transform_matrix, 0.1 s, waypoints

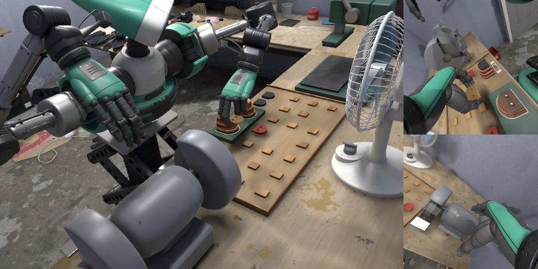R 421 -347 289, -1 0 -100, 100 0 -1, 96, tips 15 -12 123, 21 106 124, 4 106 125, -13 107 122, -28 104 102. L 433 9 113, 0 -2 -100, 0 100 -2, 37, tips 15 -18 125, 23 -70 125, 6 -70 126, -10 -41 57, -21 -40 52. Base. Camera 919 -663 637, -56 61 -57, 78 62 -11
right matrix: -0.001 1.000 -0.008 0.421 1.000 0.001 0.000 -0.347 0.000 -0.008 -1.000 0.289; gripper: 0.096; thumb: 0.015 -0.012 0.123; index: 0.021 0.106 0.124; middle: 0.004 0.106 0.125; ring: -0.013 0.107 0.122; little: -0.028 0.104 0.102
left matrix: -1.000 -0.005 0.002 0.433 -0.005 1.000 -0.022 0.009 -0.002 -0.022 -1.000 0.113; gripper: 0.037; thumb: 0.015 -0.018 0.125; index: 0.023 -0.070 0.125; middle: 0.006 -0.070 0.126; ring: -0.010 -0.041 0.057; little: -0.021 -0.040 0.052
base: 0.000 0.000 0.000

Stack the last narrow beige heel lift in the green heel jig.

right matrix: 0.000 1.000 -0.001 0.421 1.000 0.000 0.000 -0.347 0.000 -0.001 -1.000 0.289
left matrix: -1.000 -0.001 0.002 0.383 -0.001 1.000 -0.020 0.057 -0.002 -0.020 -1.000 0.105; gripper: 0.023; thumb: 0.015 -0.034 0.122; index: 0.023 -0.063 0.123; middle: 0.006 -0.061 0.123; ring: -0.010 -0.043 0.056
